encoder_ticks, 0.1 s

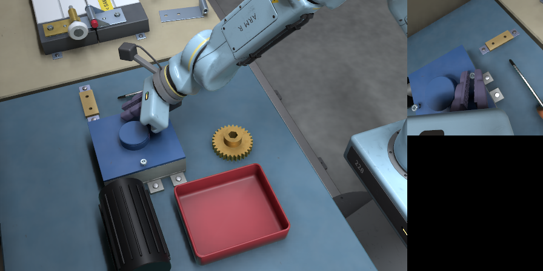R joints 6 33 -20 114 145 24 28, 629 -222 66, 74 -27 -62, -34 -94 0, 10. Torso joints 440. Camera 695 354 698, -22 -58 -78, -94 35 0
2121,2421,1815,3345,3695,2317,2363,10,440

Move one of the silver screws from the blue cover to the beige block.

2178,2415,1869,3340,3613,2330,2373,6,440
